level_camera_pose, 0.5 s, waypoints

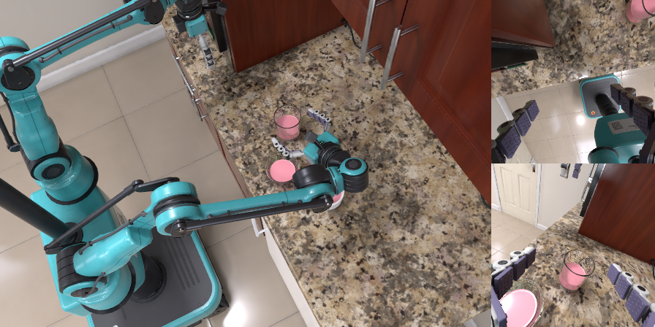R 10 1138 647, -54 36 76, 79 -10 61, 116. L -234 1063 861, 0 100 0, 43 0 -90, 116. Camera 2202, -9 90 43, 99 10 0
R502785412446536576579490561116 L442766465500600500543500410116

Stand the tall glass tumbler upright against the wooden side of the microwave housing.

R508788416444526579582500558116
